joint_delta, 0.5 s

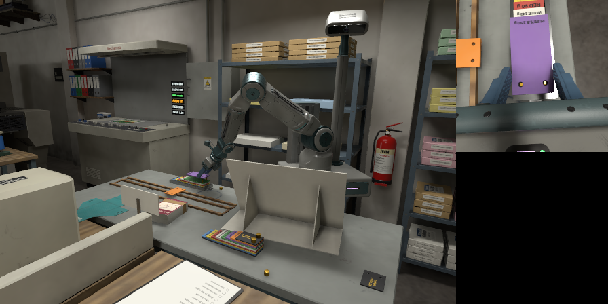R joints 72 51 -43 121 -31 -22 -114, -150 -516 76, -37 -51 -78, -81 59 1, 57. Torso joints 615. Base. Camera 1346 -495 539, -97 7 -23, 7 100 1

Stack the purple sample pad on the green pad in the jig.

R494544495496531466501511 B500500500
